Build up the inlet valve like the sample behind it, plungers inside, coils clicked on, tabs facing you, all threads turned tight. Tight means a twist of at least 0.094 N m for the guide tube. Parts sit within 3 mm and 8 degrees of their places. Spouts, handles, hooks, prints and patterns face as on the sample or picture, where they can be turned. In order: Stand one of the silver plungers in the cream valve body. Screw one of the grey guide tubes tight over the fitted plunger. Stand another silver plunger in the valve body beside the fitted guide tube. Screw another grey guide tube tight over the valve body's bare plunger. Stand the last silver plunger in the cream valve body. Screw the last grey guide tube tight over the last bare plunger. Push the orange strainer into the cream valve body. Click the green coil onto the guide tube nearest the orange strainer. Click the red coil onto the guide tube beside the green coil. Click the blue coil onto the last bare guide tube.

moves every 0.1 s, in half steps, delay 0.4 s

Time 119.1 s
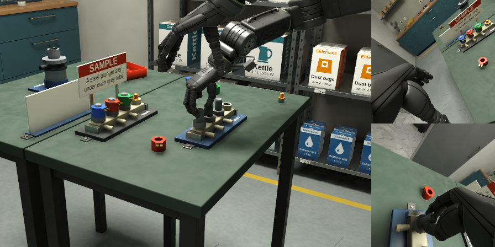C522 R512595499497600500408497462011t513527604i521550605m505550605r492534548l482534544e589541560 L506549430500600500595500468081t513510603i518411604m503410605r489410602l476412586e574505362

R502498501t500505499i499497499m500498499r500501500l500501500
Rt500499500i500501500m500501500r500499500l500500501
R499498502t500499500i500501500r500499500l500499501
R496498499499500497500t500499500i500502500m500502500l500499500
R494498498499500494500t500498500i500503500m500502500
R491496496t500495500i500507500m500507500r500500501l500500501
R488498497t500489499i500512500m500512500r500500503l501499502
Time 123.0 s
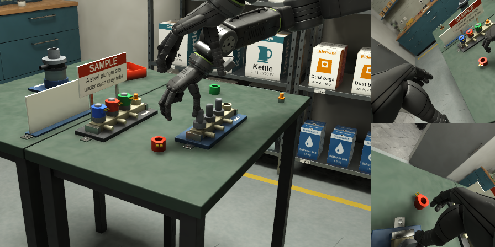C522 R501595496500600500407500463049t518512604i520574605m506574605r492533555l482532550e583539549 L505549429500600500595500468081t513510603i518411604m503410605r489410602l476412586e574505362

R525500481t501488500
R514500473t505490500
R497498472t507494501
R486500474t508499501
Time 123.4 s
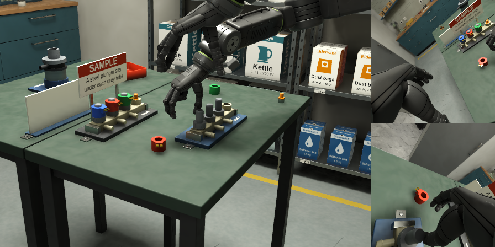C522 R504595498500600500407500463052t506510604i520574605m506574605r492533555l482532550e585540553 L505549430500600500595500468081t513510603i518411604m503410605r489410602l476412586e574505362

R479498481t508503501
R480500484t505508501e485492468
R500500483t502510501
R527500485500498500500t499510501
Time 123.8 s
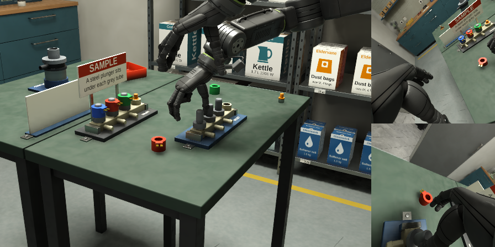C522 R505595494500600500407500463066t510495604i520574605m506574605r492533555l482532550e584540551 L506549430500600500595500468081t513510603i518411604m503410605r489410602l476412586e574505362

R553500519500488500500t498506500
R564500555500480500500t497502500
R552500559500480500500
R532500541t498499500
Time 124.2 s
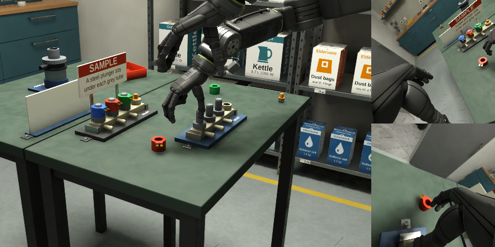C522 R504595491500600500407500462058t516503605i520574605m506574605r492533555l482532550e583539548 L505549429500600500595500468081t513510603i518411604m503410605r489410602l476412586e574505362

hold
R506500506
hold
hold
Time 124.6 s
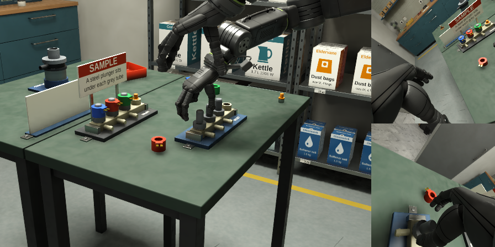C522 R512595498500600500411500454056t513506605i520574605m506574605r492533555l482532550e588540559 L506549430500600500595500468081t513510603i518411604m503410605r489410602l476412586e574505362

hold
hold
hold
hold
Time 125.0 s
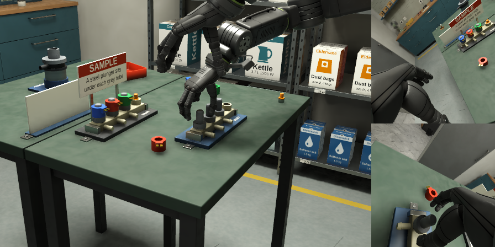C522 R512596499500600500412500453056t513505605i520574605m506574605r492533555l482532550e588540559 L505549429500600500595500468081t513510603i518411604m503410605r489410602l476412586e574505362

R503498502
hold
hold
hold
hold
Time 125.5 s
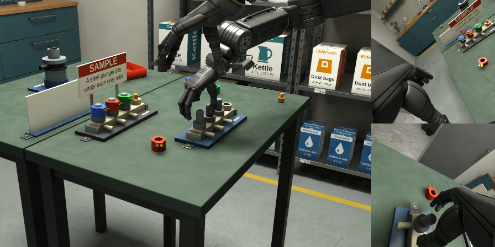C522 R512596499500600500412500453056t513505605i520574605m506574605r492533555l482532550e588540559 L505549430500600500595500468081t513510603i518411604m503410605r489410602l476412586e574505362

R503518499500484500500t500502500i499496501m500497501
R503534499500468500500t500508500i499490501m500492501
R503538499500456500500t500511500i500487500m500488500
R502528501499456502500t500511500i500489500m500488500
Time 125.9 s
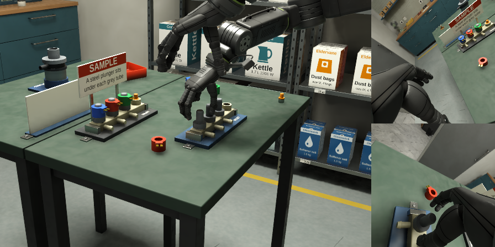C522 R512596499500600500412500453056t513505605i520574605m506574605r492533555l482532550e588540560 L506549430500600500595500468081t513510603i518411604m503410605r489410602l476412586e574505362

R502514501499466502500t500510500i500488500m500487500
Rt500510500i500495500m500492500
Rt500505499i500498499m500499499
R504500501t501510497i499494498m500495497
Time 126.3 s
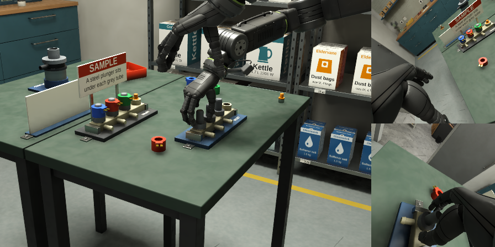C522 R512601499501600500422501438035t513515605i520562605m506563606r492533555l482532550e588542558 L505549430500600500595500468081t513510603i518411604m503410605r489410602l476412586e574505362

Rt502521493i498489496m499490495r500500498l500501498
R503498499500506500500t503527490i498484495m499485494l501500498e496492499
R504498501500536500500r500500497e497488505
R504498501500568500500t503528490i498484496m500485495l501500498
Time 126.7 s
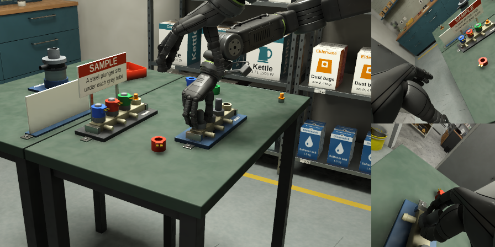C522 R512601499500600500428500431028t513519605i520559605m506559605r492533555l482532550e588543557 L506549430500600500595500468081t513510603i518411604m503410605r489410602l476412586e574505362

R504498501500596500500m500486495r500500498
R504498501499610502500r500500498l500500498
R503498499499616502500
R503498499501618503500i499483495m499485494r500500498l500500498
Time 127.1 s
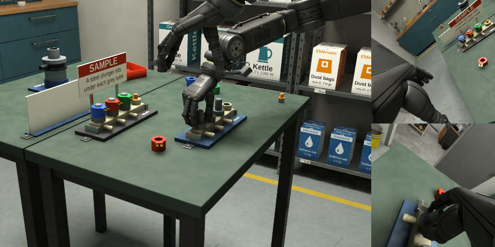C522 R512602499501600500419501442025t512520604i520558605m505558605r492533552l483533547e588541558 L505549430500600500595500468081t513510603i518411604m503410605r489410602l476412586e574506362

R503498499501618503500e477518431
R503498499501612503500e467492424
R503498499501584503500t506527490i497484495r500501498l500501499
R503498502
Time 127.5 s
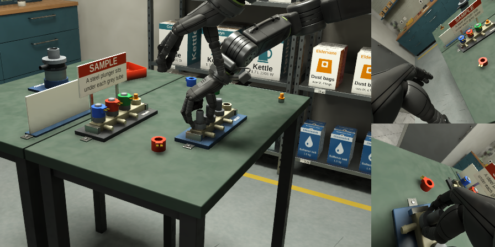C522 R512601499501600500400501497025t511520604i520558605m505558605r492533550l482533545e587545554 L506549430500600500595500468081t513510603i518411604m503410605r489410602l476412586e574506362

Rt509527490
hold
Rt509528490r499501499l500501499
hold
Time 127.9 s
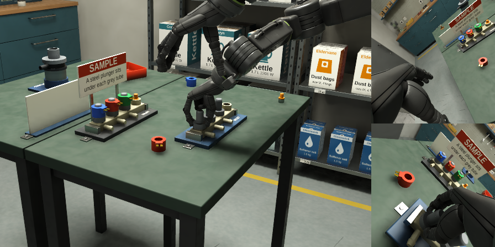C522 R512601499500600499411500545025t509520604i520557605m505558605r492534548l482534544e584544545 L505549429500600500595500468081t513510603i518411604m503410605r489410602l476412586e574505362

Rt507522494i498488497m500488496
Rt502508499i499496499m500496499r501500500l500499500e493490496
R503496502t500499500i500501500m500501500r501499501l500499501
R504494501t500499500i500501500e491480496
R504492501t500499500i500502500m499502500e489478495
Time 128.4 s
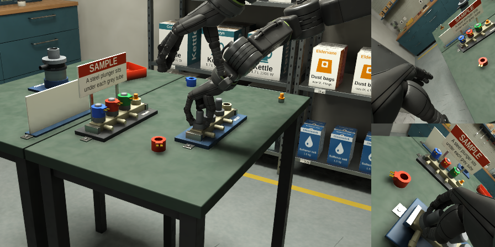C522 R512601499499600500412500547025t509520604i520557605m505558605r491535547l482535543e583544545 L505549430500600500595500468081t513510603i518411604m503410605r489410602l476412586e574505362

R503480502t500498500i500502500m500502500e488468499
R503464502500498500500t501494500i500505500m500505500r500500501l501500501e489464505
R502448501500490500500t502493500i499507500m500507500r500500502l501499503
R504438501500478500500t503495500m500505500r499500504
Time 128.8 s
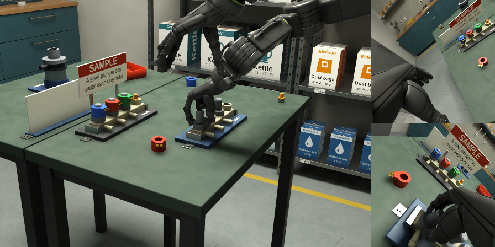C522 R512601499499600500412500547030t509518604i521560606m505560606r492534548l482534544e582541545 L505549430500600500595500468081t513510603i518411604m503410605r489410602l476412586e574505362

R505432503500466500500
R509432508500456500500l500500503
R520442523500450500500t501500500r500500502
R538458540500448500500l500500502
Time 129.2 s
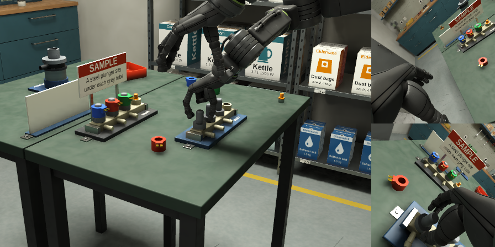C522 R512595499499600500410499544042t511512604i520566606m505567606r492534550l482533546e581535547 L506549430500600500595500468081t513510603i518411604m503410605r489410602l476412586e574505362

R558478561500448500500r500500502e551476600
R571494577500448500500r500500502l500500501
R579506587500448500500l500500501
R584514590498448499500
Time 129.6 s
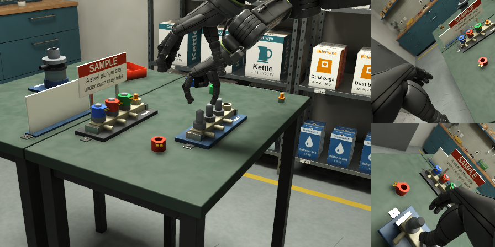C522 R514585501499600500402499520043t512511604i520567606m505567606r492534553l482533549e584530557 L505549430500600500595500468081t513510603i518411604m503410605r489410602l476412586e574505362

R585518592499448497500r500500501
R585520592499448497500e599486589
R585522592501448498500e602478581
R585522592500448500500
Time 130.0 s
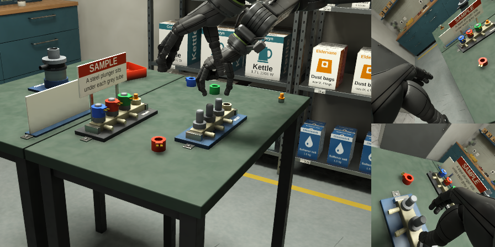C522 R525585514499600500400499492043t512511604i520567606m505567606r492534555l482533550e596528574 L506549430500600500595500468081t513510603i518411604m503410605r489410602l476412586e574505362

R585520592498450499500
R585520592498450499500
R584520593498448499500
R584522593500448500500
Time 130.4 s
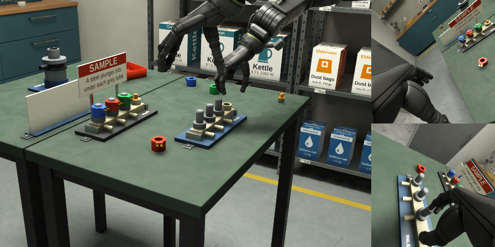C522 R538589528499600501407500464043t512511604i520567606m505567606r492534556l482533550e611525588 L506549430500600500595500468081t513510603i518411604m503410605r489410602l476412586e574506362

R583522592500448500500
R584522590500448500500
R584522590498448499500
R584522590498448499500
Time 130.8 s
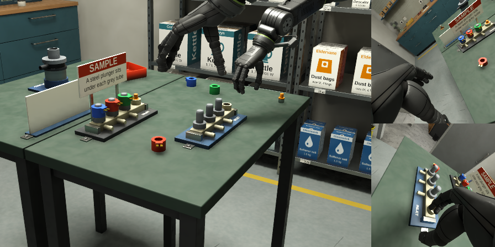C522 R551592542500600500420500440043t512511604i520567606m505567606r492534556l482533550e627523596 L506549430500600500595500468081t513510603i518411604m503410605r489410602l476412586e574506362

R584522590498448499500
R582522589500448500500
R578522584500448500500e539502503
R570522574500448500500e523500501
